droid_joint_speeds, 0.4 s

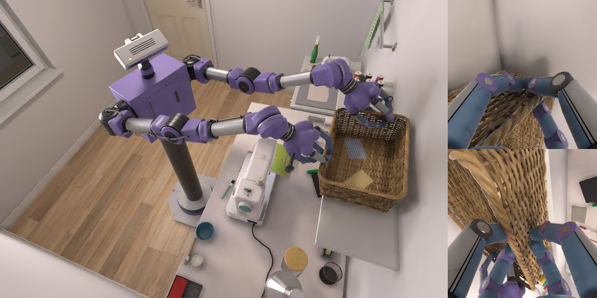R joints 97 -19 20 43 -83 -103, 889 116 1375, 58 49 -65, -76 60 -23, 24, tips 0 -20 180, 20 9 178, 7 23 178, -13 -1 177. L joints 93 5 27 12 -75 -102, 986 385 1391, 81 21 -55, 16 82 56, 14, tips 0 14 177, 12 1 176, -2 -20 178, -21 0 178. Camera 1019 -463 2109, -46 40 -79, 74 67 -9

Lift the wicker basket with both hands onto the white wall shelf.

[0.00, 0.00, 0.00, 0.00, 0.00, 0.00, 0.61, 0.000, -0.065, 0.002, 0.059, -0.011, 0.007, -0.006, 0.057, 0.007, -0.067, 0.001, 0.006, 0.01, 0.00, -0.02, 0.00, 0.01, 0.00, 0.77, 0.000, 0.049, 0.002, 0.056, 0.000, 0.007, 0.000, -0.047, 0.002, -0.042, -0.002, 0.002]
